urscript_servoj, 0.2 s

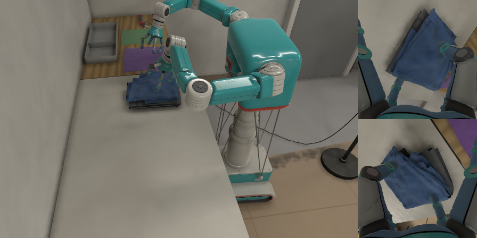R joints 85 69 -68 102 -85 69 45, 541 -232 197, 32 28 -90, -93 -7 -35, 77, tips 0 -49 123, 96 0 109, 0 42 124, -92 0 112. L joints 89 39 -60 103 -106 88 75, 502 49 200, 38 -17 -91, 92 -6 39, 81, tips 0 49 124, 96 0 108, 0 -45 123, -96 0 109. Torso joints 364. Base. Camera 477 1123 946, -5 -72 -69, -100 7 0
servoj([1.4905, 1.2091, -1.1802, 1.7752, -1.4883, 1.2001, 0.7909]) # right
rq_move(99) # right
set_thumb([0.000, -0.049, 0.123]) # right
set_index([0.096, 0.000, 0.109]) # right
set_middle([0.000, 0.042, 0.124]) # right
set_ring([-0.092, 0.000, 0.112]) # right
servoj([1.5456, 0.6759, -1.0492, 1.7938, -1.8531, 1.5340, 1.3142]) # left
rq_move(92) # left
set_thumb([0.000, 0.049, 0.124]) # left
set_index([0.096, 0.000, 0.108]) # left
set_middle([0.000, -0.045, 0.123]) # left
set_ring([-0.096, 0.000, 0.109]) # left
set_torso([0.364])
set_base([0.000, 0.000, 0.0000])

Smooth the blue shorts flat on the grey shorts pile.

servoj([1.4852, 1.1633, -1.1821, 1.6965, -1.4867, 1.1915, 0.7509]) # right
rq_move(134) # right
set_thumb([0.000, -0.041, 0.123]) # right
set_index([0.096, 0.000, 0.108]) # right
set_middle([0.000, 0.030, 0.124]) # right
set_ring([-0.095, 0.000, 0.109]) # right
servoj([1.5555, 0.6340, -1.0692, 1.7049, -1.8747, 1.5154, 1.2687]) # left
rq_move(97) # left
set_thumb([0.000, 0.048, 0.123]) # left
set_index([0.095, 0.000, 0.109]) # left
set_middle([0.000, -0.038, 0.123]) # left
